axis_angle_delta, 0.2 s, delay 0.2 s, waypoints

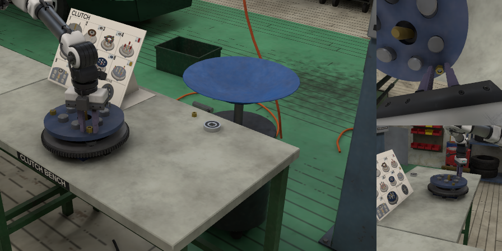R 549 -56 109, 0 0 -100, 72 -70 0, 27. Base. Camera 39 -1266 820, 51 71 -48, 82 -57 1

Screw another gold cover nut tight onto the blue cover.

position: 0.0 0.0 0.0; rotation: 0.00 0.00 1.00 5.5; gripper: 0.9
base: 0.0 0.0 0.0
